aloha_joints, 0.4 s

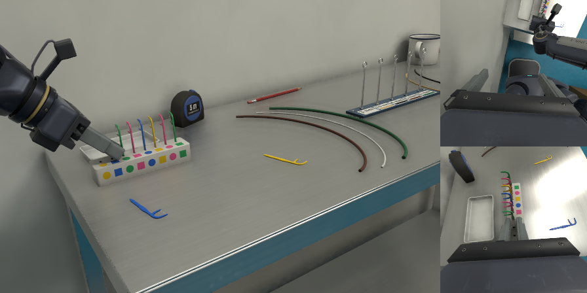R joints -29 60 14 97 -100 56 122, 536 58 846, 70 -12 -71, -17 -99 1, 12. L joints 41 -27 48 99 -1 92 3, 289 195 1176, 17 0 -99, 0 -100 0, 110. Torso joints 466. Camera 290 -514 1089, 58 72 -39, 76 -65 -6
[0.718, -0.475, 0.831, 1.721, -0.014, 1.600, 0.048, 1.00, -0.506, 1.046, 0.250, 1.701, -1.743, 0.977, 2.125, 0.11, 0.466]

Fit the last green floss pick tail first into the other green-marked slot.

[0.718, -0.475, 0.830, 1.720, -0.014, 1.601, 0.048, 1.00, -0.513, 1.030, 0.256, 1.715, -1.730, 0.984, 2.124, 0.15, 0.465]
